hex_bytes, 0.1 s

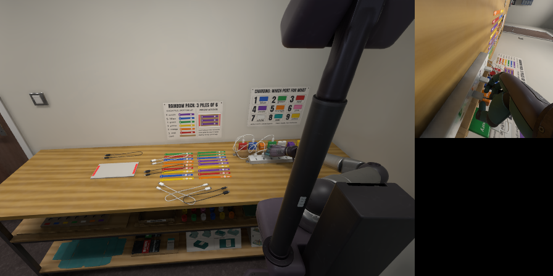R 427 763 1065, -7 50 86, -100 0 -8, 11, tips 17 28 107, 18 66 108, 7 44 72, -10 41 61, -21 40 57. Base. Camera 823, 0 52 85, 100 0 0

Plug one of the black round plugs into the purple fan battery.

8067FE7D6800800800E248008008008008008008008008007FE80580D800800800800800800
